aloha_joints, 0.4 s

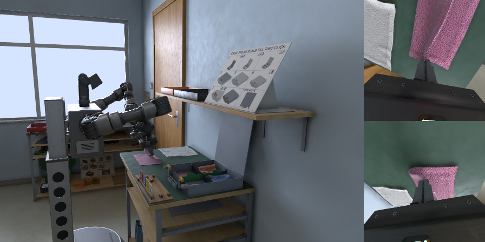R joints 108 16 -107 129 -65 -14 112, 451 -67 862, 30 20 -93, -96 5 -29, 2. L joints 119 23 -125 134 -54 -13 -78, 454 160 859, 29 -11 -95, -95 0 -30, 3. Torso joints 616. Base. Camera -53 -1699 1381, 40 90 -17, 91 -40 1
[2.078, 0.406, -2.175, 2.332, -0.939, -0.229, -1.355, 0.03, 1.892, 0.276, -1.871, 2.248, -1.137, -0.243, 1.962, 0.02, 0.616, 0.000, 0.000, 0.000]

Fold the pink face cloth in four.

[2.073, 0.405, -2.177, 2.340, -0.940, -0.241, -1.348, 0.05, 1.889, 0.271, -1.873, 2.263, -1.140, -0.255, 1.980, 0.04, 0.616, 0.000, 0.000, 0.000]
